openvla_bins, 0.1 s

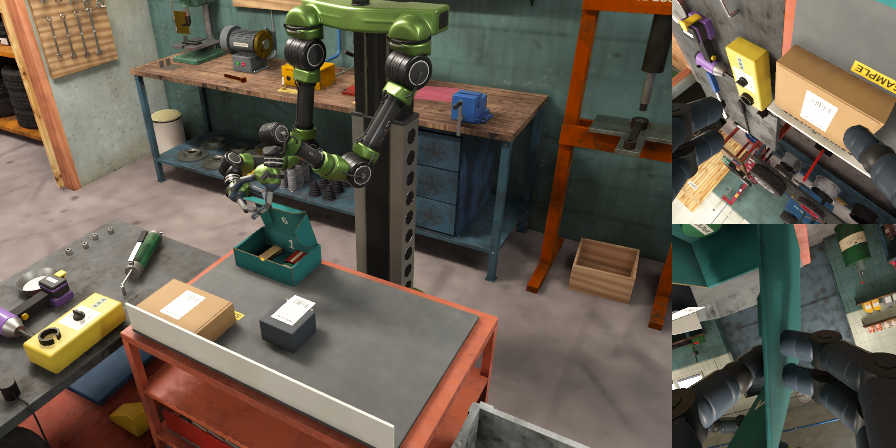R -247 -58 1963, 79 50 -35, 61 -62 50, 2, tips 0 -15 146, 12 5 142, -12 4 142. L -283 -60 1776, -66 74 15, 73 67 -13, 76, tips 0 47 146, 12 -46 147, -12 -46 147. Base. Camera 1968, -4 -86 -52

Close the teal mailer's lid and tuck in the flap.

126 131 126 136 131 122 0 128 128 128 128 128 128 128 128 128 129 125 132 123 148 123 172 128 131 128 128 126 128 128 125 128 128 128 128
